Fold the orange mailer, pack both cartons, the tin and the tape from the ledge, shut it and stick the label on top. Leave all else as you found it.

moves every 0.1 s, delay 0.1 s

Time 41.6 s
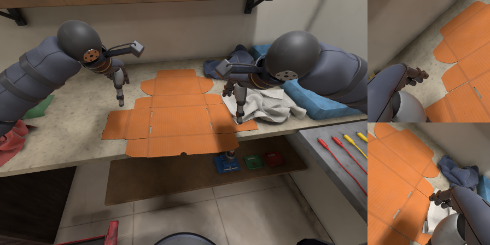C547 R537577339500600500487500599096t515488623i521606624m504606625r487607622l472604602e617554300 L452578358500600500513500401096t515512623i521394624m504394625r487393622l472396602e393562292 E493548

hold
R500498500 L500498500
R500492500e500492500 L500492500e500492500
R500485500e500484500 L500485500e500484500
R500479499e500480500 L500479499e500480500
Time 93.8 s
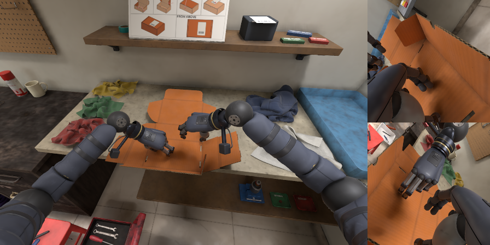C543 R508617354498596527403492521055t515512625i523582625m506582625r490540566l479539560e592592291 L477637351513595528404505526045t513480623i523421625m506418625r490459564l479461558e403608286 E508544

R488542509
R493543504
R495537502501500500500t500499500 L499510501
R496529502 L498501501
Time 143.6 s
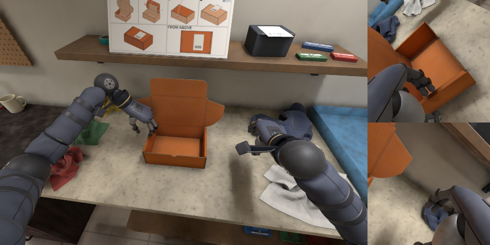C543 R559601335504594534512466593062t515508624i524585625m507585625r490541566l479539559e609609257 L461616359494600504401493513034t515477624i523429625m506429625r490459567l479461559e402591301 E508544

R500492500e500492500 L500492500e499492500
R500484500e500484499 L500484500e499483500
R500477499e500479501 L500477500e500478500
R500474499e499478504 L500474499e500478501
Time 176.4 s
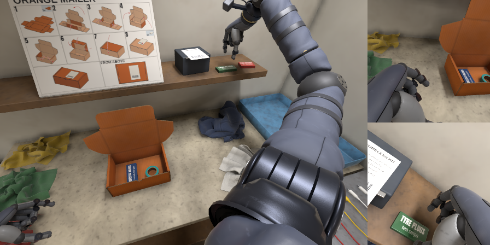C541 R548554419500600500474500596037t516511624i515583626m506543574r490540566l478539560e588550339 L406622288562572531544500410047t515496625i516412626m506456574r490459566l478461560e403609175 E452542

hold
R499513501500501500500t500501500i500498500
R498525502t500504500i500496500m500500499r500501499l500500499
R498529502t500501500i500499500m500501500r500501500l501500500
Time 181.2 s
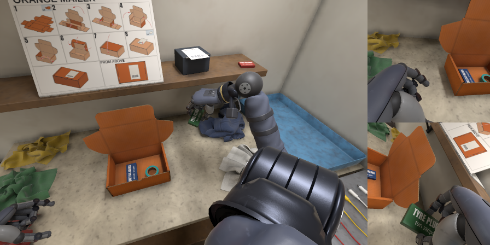C541 R511597366484596522407478528022t516522624i515572625m506545562r490543556l478542551e577613313 L406622288562572531544500410047t515496625i516412626m506456574r490459566l478461560e402609176 E452542

R436531478495484495500
R435528480495483494500e475495527
R434527480495483494500e464497529
R434528480495483494500e455501527
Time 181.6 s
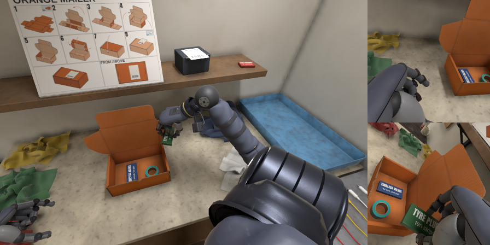C541 R483611355488599512401488504022t516522624i515572625m506545562r490543556l478542551e570613320 L406622288562572531544500410047t515496625i516412626m506456574r490459566l478461560e402610175 E452542

R434528481495483494500e446504522
R436528481496484494500e442504514
R444533483496486494500e448505505
R455539486497489495500
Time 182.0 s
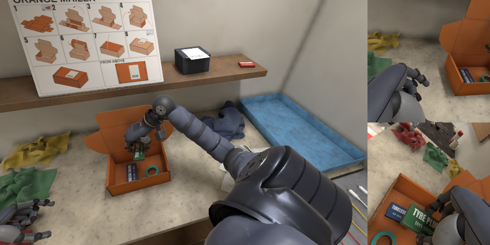C541 R453625345498600502403498478022t516522624i515572625m506545562r490543556l478542551e542614329 L406622288562572531544500410047t515496625i516412626m506456574r490459566l478461560e403609175 E452542

R472543492498493498500
R487544497499497500500
R497540500500499500500
R500533501
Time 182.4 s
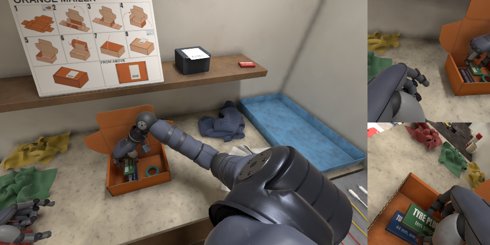C541 R444642343500600500404500471022t516522624i515572625m506545562r490543556l478542551e536617326 L406622288562572531544500410047t515496625i516412626m506456574r490459566l478461560e403609175 E452542

R500525500
R500518500t500507499i501494499
R501510500t500502500i500498500
Rt500499500i500501500
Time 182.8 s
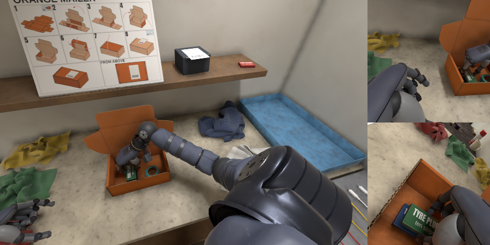C541 R444652343500600500404500471022t515522624i515572625m506545562r490543556l478542551e537620323 L406622288562572531544500410047t515496625i516412626m506456574r490459566l478461560e403609175 E452542

Rt500498500i500502500
Rt500497500i500503500
Rt500496500i500504500
Rt500495500i500505500m500499505r500498503l501498502
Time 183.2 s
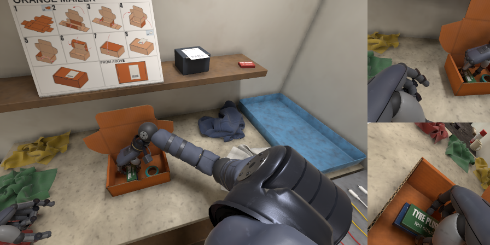C541 R444652343500600500404500471026t515519624i515575625m506545562r490543556l478542551e538620323 L406622288562572531544500410047t515496625i516412626m506456574r490459566l478461560e402609175 E452542

Rm500499506r500499503l500499503
Rm500501507r500498506l501498506
Rm500500506r500499504
Rt500499500m500500505l500500502
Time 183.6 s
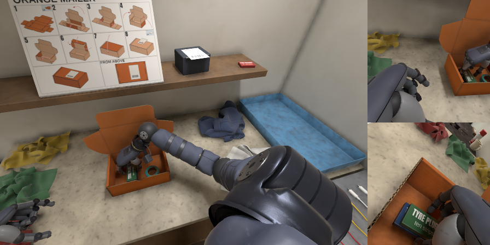C541 R444652343500600500404500471032t515515624i515579625m506544570r490541561l479540556e538620323 L406622288562572531544500410047t515496625i516412626m506456574r490459566l478461560e402609175 E452542

Rr500500502l500500502
Rm500500502r500500502
Rr500500502l501499502
Rr500500502
R500497500l500500501
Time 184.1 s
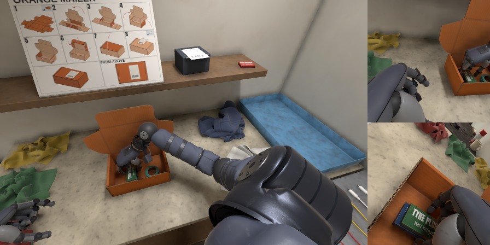C541 R444652343500600500404500471033t515514624i515579625m506544574r490541565l479539559e538620323 L406622288562572531544500410047t515496625i516412626m506456574r490459566l478461560e402609175 E452542

R500485500r500499501
R500470501
R503456501
R510447501499501500500t500496500i500504500e499489513
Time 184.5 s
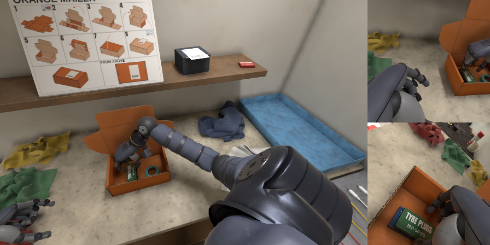C541 R445643343500600500404500471033t515514624i515579625m506544574r490540566l478539560e537618325 L406622288562572531544500410047t515496625i516412626m506456574r490459566l478461560e402609175 E452542

R529449506499504501500t500494500i500507500
R548458510498506502500
R561468513498507503500
R566474516498508504500e556492493
